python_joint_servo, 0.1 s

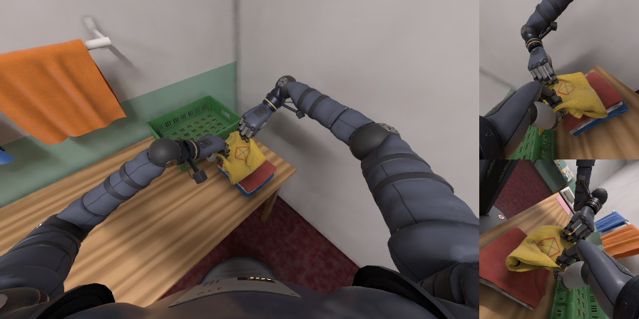R joints 76 23 -75 56 122 -86 -104, 585 -66 173, 8 28 -96, -64 75 17, 2, tips 15 42 122, 21 59 125, 3 59 125, -13 54 122, -27 56 109. L joints 38 38 -47 124 41 -62 15, 487 42 171, 24 -18 -95, -62 73 -30, 1, tips 18 -42 122, 21 -59 125, 4 -58 125, -13 -54 122, -28 -56 109. Torso joints 698. Base. Head -3 52. Camera 126 -4 623, 62 -3 -79, -5 -100 0
right.servo_j([1.322, 0.401, -1.301, 0.984, 2.129, -1.501, -1.814])
right.gripper.move(0.002)
right.move_thumb(0.015, 0.042, 0.122)
right.move_index(0.021, 0.059, 0.125)
right.move_middle(0.003, 0.059, 0.125)
right.move_ring(-0.013, 0.054, 0.122)
right.move_little(-0.027, 0.056, 0.109)
left.servo_j([0.657, 0.657, -0.826, 2.169, 0.717, -1.080, 0.254])
left.gripper.move(0.001)
left.move_thumb(0.018, -0.042, 0.122)
left.move_index(0.021, -0.059, 0.125)
left.move_middle(0.004, -0.058, 0.125)
left.move_ring(-0.013, -0.054, 0.122)
left.move_little(-0.028, -0.056, 0.109)
torso.move(0.698)
base.move(0.000, 0.000, 0.000)
head.move(-0.053, 0.906)

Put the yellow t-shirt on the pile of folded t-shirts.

right.servo_j([1.325, 0.446, -1.318, 1.020, 2.151, -1.501, -1.822])
right.gripper.move(0.000)
right.move_thumb(0.017, 0.054, 0.117)
right.move_index(0.020, 0.049, 0.122)
right.move_middle(0.004, 0.054, 0.123)
left.servo_j([0.661, 0.616, -0.845, 2.174, 0.674, -1.108, 0.280])
left.gripper.move(0.000)
left.move_thumb(0.017, -0.053, 0.118)
left.move_index(0.020, -0.048, 0.121)
left.move_middle(0.004, -0.053, 0.123)
left.move_ring(-0.013, -0.054, 0.121)
head.move(-0.051, 0.905)
